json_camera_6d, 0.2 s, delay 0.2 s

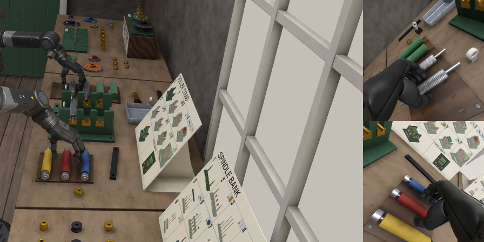R -387 113 1582, -16 88 45, 96 4 26, 50, tips 15 15 125, 21 79 126, 4 80 126, -12 80 122, -28 82 109. L -492 -157 2126, -15 88 45, -98 -8 -17, 40, tips 15 -19 124, 21 -74 125, 4 -74 125, -13 -75 121, -27 -77 110. Base. Camera 918, 15 -88 -45
{"right": {"position": [-0.387, 0.113, 1.582], "rotation": [-0.213, -0.472, 0.855, 0.965, 0.038, 0.261], "gripper": 0.050, "thumb": [0.015, 0.015, 0.125], "index": [0.021, 0.079, 0.126], "middle": [0.004, 0.080, 0.126], "ring": [-0.012, 0.080, 0.122], "little": [-0.028, 0.082, 0.109]}, "left": {"position": [-0.492, -0.157, 2.126], "rotation": [0.118, 0.463, -0.878, -0.981, -0.080, -0.174], "gripper": 0.040, "thumb": [0.015, -0.019, 0.124], "index": [0.021, -0.074, 0.125], "middle": [0.004, -0.074, 0.125], "ring": [-0.013, -0.075, 0.121], "little": [-0.027, -0.077, 0.110]}, "base": [0.000, 0.000, 0.000]}

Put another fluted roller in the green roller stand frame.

{"right": {"position": [-0.387, 0.112, 1.582], "rotation": [-0.213, -0.473, 0.855, 0.964, 0.038, 0.262], "gripper": 0.050, "thumb": [0.015, 0.014, 0.125], "index": [0.021, 0.080, 0.126], "middle": [0.004, 0.080, 0.126], "ring": [-0.012, 0.080, 0.122], "little": [-0.027, 0.082, 0.109]}, "left": {"position": [-0.493, -0.148, 2.131], "rotation": [0.128, 0.464, -0.877, -0.980, -0.075, -0.183], "gripper": 0.040, "thumb": [0.015, -0.020, 0.124], "index": [0.021, -0.073, 0.125], "middle": [0.004, -0.073, 0.125], "ring": [-0.013, -0.074, 0.121], "little": [-0.027, -0.077, 0.110]}, "base": [0.000, 0.000, 0.000]}
